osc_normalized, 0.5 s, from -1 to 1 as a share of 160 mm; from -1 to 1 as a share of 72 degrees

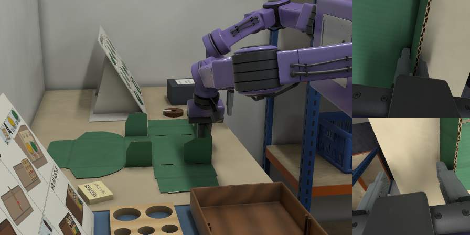R 373 -298 58, 0 0 -100, 100 6 0, 80. L 421 -143 18, 2 -26 -97, -100 -7 0, 7. Base. Camera 546 1137 484, -4 -95 -30, -100 4 0

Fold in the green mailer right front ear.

[0.212, 0.267, 0.009, 0.108, 0.009, 0.000, -0.71, 0.000, 0.000, 0.000, 0.000, 0.000, 0.000, 1.00, 0.000, 0.000, 0.000]
